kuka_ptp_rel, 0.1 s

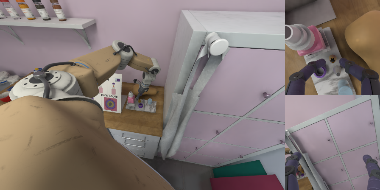R joints -35 45 66 140 -47 22 -167, 334 -340 451, 78 63 -7, 55 -73 -40, 126, tips 0 -74 146, 0 74 147. L joints 84 37 -120 62 -71 -2 -42, 404 481 84, -10 29 -95, 94 34 0, 28, tips 0 22 146, 0 -22 146. Torso joints 683. Base. Head 49 47. Camera 67 60 673, 45 52 -73, 75 -66 0

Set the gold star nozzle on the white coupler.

L: PTP_REL {A1 -0.90, A2 -0.67, A3 -0.05, A4 -1.44, A5 0.51, A6 0.32, A7 -0.01}
L: GRIP(28.4)
